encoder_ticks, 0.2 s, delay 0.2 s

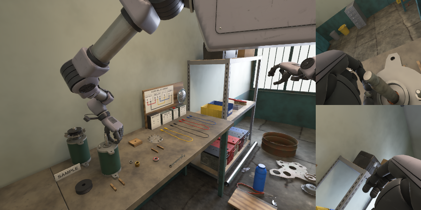R joints -4 11 124 40 -35 -23, 543 -221 428, 71 29 -65, 60 24 76, 36, tips 15 22 124, 23 73 126, 5 73 125, -11 40 66, -27 38 59. L joints -14 55 71 93 -85 -124, 218 558 152, -1 1 -100, 15 99 1, 3, tips 15 -33 108, 22 -60 109, 5 -43 74, -11 -40 66, -27 -38 59. Torso joints 713. Base. Camera -386 118 556, 91 29 -29, 29 -96 -6
2000,2178,3455,2498,1648,1786,36,15,22,124,23,73,126,5,73,125,-11,40,66,-27,38,59,1889,2676,2857,3110,1082,639,3,15,-33,108,22,-60,109,5,-43,74,-11,-40,66,-27,-38,59,713,0,0,2048

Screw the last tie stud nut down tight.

2000,2178,3455,2497,1648,1786,36,15,21,124,23,73,126,5,73,125,-12,40,65,-27,38,59,1849,2702,2864,3184,1153,687,0,15,-38,108,21,-56,109,5,-43,74,-11,-40,66,-27,-38,59,713,0,0,2048
